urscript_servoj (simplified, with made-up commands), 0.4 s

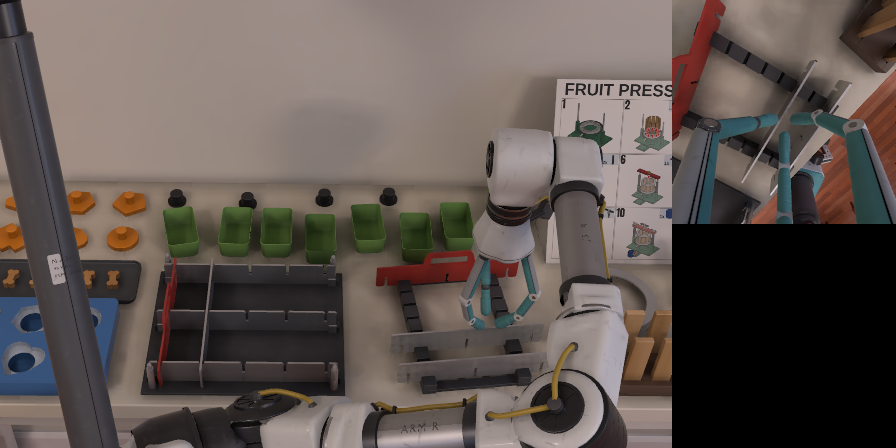R joints 80 137 -45 101 -62 102 -10, 278 -585 914, -1 0 -100, -97 22 0, 18, tips 0 -15 199, 13 8 199, -14 8 199. Torso joints 69. Base. Camera -563 -7 1980, 69 -27 -67, -34 -94 3
servoj([1.4016, 2.3936, -0.7917, 1.7694, -1.0738, 1.7750, -0.1722])
rq_move(228)
set_thumb([0.000, -0.015, 0.199])
set_index([0.013, 0.008, 0.199])
set_middle([-0.014, 0.008, 0.199])
set_torso([0.069])
set_base([0.000, 0.000, 0.0000])

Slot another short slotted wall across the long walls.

servoj([1.4399, 2.3874, -0.8586, 1.8136, -1.0974, 1.7227, -0.1607])
set_middle([-0.013, 0.008, 0.199])
set_base([0.000, 0.000, 0.0002])
